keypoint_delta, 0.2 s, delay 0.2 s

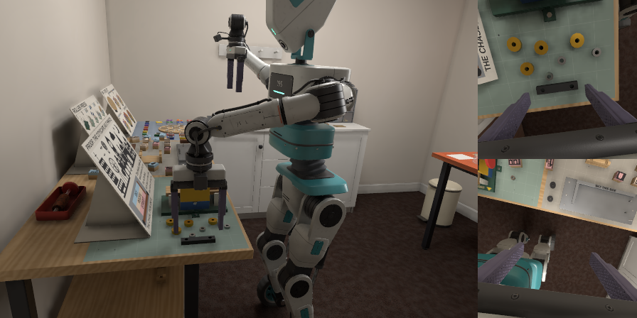R -13 130 1394, 0 100 0, -29 0 96, 128. L -84 435 749, 0 100 0, 98 0 22, 106. Base. Camera 1327, 2 31 95, 100 -5 0

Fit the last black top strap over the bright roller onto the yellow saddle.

R500500500 L499536502501500501501501501 B500500500
